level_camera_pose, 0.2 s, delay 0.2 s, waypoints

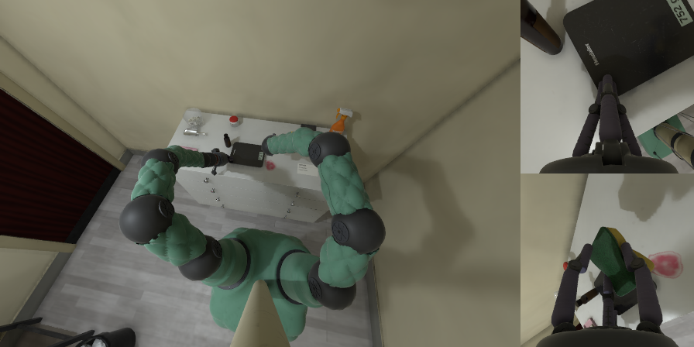R 75 790 632, 13 72 69, 76 37 -53, 49. L -182 913 595, 43 74 52, 90 -33 -27, 2. Camera 946, 0 88 47, 100 0 0
R519698408513572569576537447049 L454728399543574552590467473002

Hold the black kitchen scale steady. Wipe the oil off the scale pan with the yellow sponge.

R519697408514572568576536446048 L454729399542574552591467474000
